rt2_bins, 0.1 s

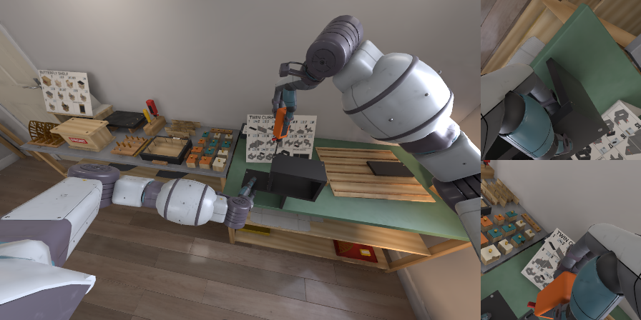R 651 -43 466, 0 2 -100, 94 35 1, 35, tips 12 28 152, 31 81 154, 7 87 154. L 604 34 122, 96 -27 0, 0 0 100, 10, tips 20 -37 155, 29 -67 154, 6 -68 154. Base. Camera 127 14 756, 70 12 -71, 17 -99 0

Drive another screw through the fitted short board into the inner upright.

0 127 128 127 128 128 128 211 128 128 128 128 128 128 128 128 128 128 128 128 128 128 128 255 128 128 128 128 128 128 128 128 128 128 128 128
